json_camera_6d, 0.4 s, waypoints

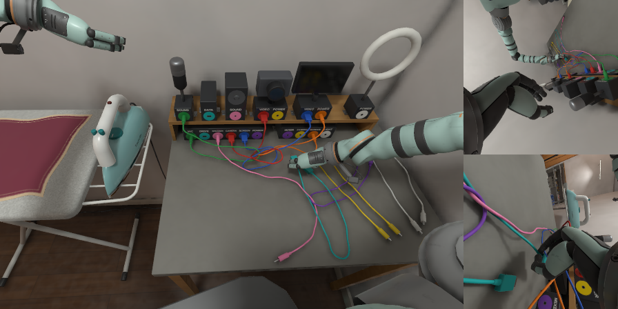R 201 35 699, -18 18 97, -98 7 -19, 0, tips 15 31 91, 16 46 92, 5 37 56. L -244 -232 456, 43 -23 87, -84 -44 31, 20, tips 13 -23 105, 18 -55 105, 4 -56 105. Base. Head -19 46. Camera 606, 3 -61 -79
{"right": {"position": [0.201, 0.035, 0.699], "rotation": [0.101, 0.982, -0.162, -0.979, 0.069, -0.191], "gripper": 0.000, "thumb": [0.015, 0.031, 0.091], "index": [0.016, 0.046, 0.092], "middle": [0.005, 0.037, 0.056]}, "left": {"position": [-0.244, -0.232, 0.456], "rotation": [-0.313, 0.869, 0.383, -0.845, -0.439, 0.305], "gripper": 0.020, "thumb": [0.013, -0.023, 0.105], "index": [0.018, -0.055, 0.105], "middle": [0.004, -0.056, 0.105]}, "base": [0.000, 0.000, 0.000], "head": [-0.332, 0.811]}

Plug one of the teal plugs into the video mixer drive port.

{"right": {"position": [0.089, 0.108, 0.637], "rotation": [0.092, 0.980, -0.179, -0.982, 0.059, -0.181], "gripper": 0.000, "thumb": [0.015, 0.033, 0.090], "index": [0.016, 0.044, 0.090], "middle": [0.005, 0.037, 0.056]}, "left": {"position": [-0.244, -0.232, 0.456], "rotation": [-0.313, 0.869, 0.383, -0.845, -0.439, 0.305], "gripper": 0.020, "thumb": [0.013, -0.023, 0.105], "index": [0.018, -0.056, 0.106], "middle": [0.004, -0.056, 0.105]}, "base": [0.000, 0.000, 0.000], "head": [-0.332, 0.811]}
